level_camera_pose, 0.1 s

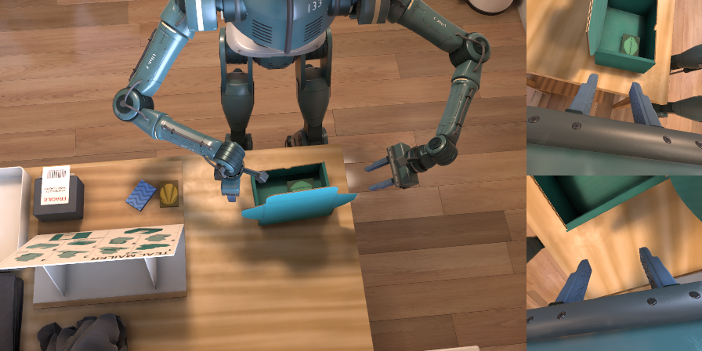R -54 1454 528, 1 100 0, -5 0 -100, 69. L 327 1405 536, -71 70 -9, -14 0 99, 45. Base. Camera 2323, 2 93 36, 100 -2 0
R486863382501600500495500400069 L582851384429570491486500599045 B500500500

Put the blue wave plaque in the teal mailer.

R472864381501600500487500401104
